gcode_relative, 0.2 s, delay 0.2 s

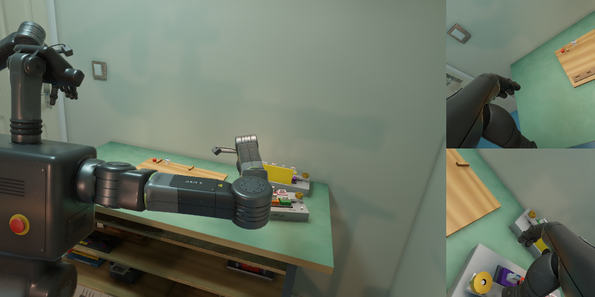R 488 -519 110, 16 -11 -98, 99 8 15, 78, tips 15 3 124, 23 94 125, 6 96 125, -10 40 66, -21 39 60. L 386 124 361, 0 0 -100, -100 0 0, 96, tips 15 12 123, 21 -106 124, 4 -106 125, -13 -107 122, -28 -104 102. Base. Camera -558 -544 598, 93 10 -34, 14 -99 9

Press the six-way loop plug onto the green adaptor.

T1 G91 G1 X3.7 Y32.2 Z-1.6 A0.5 B0.8 C-1.2 S41.3
T1 M100 (thumb) -0.1 6.3 0.0
T1 M100 (index) 0.0 -7.8 0.0
T1 M100 (middle) 0.0 -7.4 0.0
